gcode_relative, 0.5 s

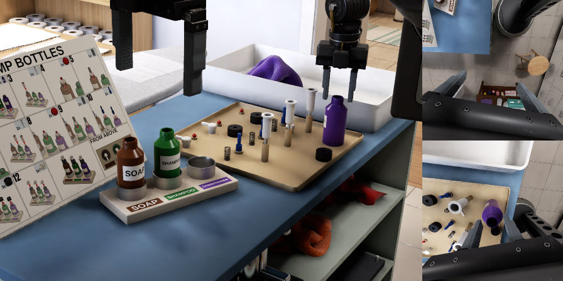R 291 -438 125, -1 0 -100, -100 -8 1, 46. L 389 359 405, 0 0 -100, -91 42 0, 110. Base. Camera 80 1046 650, 30 -86 -40, -94 -34 3

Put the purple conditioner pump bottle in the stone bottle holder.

T1 G91 G1 X-0.4 Y-0.1 Z-4.8 A-0.2 B-0.2 C0.0 S45.6
